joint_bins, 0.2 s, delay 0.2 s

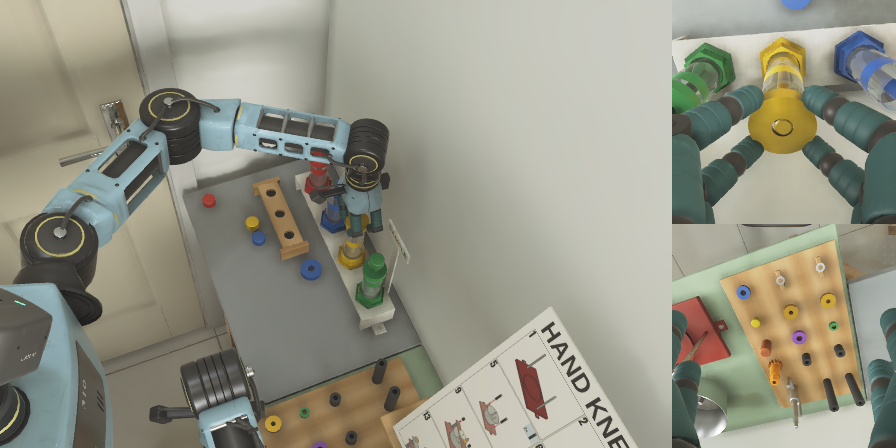R joints 92 13 -81 119 96 -97 17, 284 29 282, 0 0 -100, 0 100 0, 112, tips 19 -66 131, 19 66 131, -19 66 131, -19 -66 131. L joints 74 65 -75 80 -97 89 117, 513 429 190, 1 1 -100, -22 97 0, 22, tips 19 18 131, 19 -20 131, -19 -21 130, -19 20 131. Torso joints 742. Base. Camera 359 -248 1308, 9 51 -85, 100 -8 5

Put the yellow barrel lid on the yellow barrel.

128 128 128 128 128 128 128 255 128 128 128 128 128 128 128 128 128 128 128 128 123 136 127 141 122 113 135 16 128 128 128 128 128 128 128 128 128 128 128 128 128 128 128 128
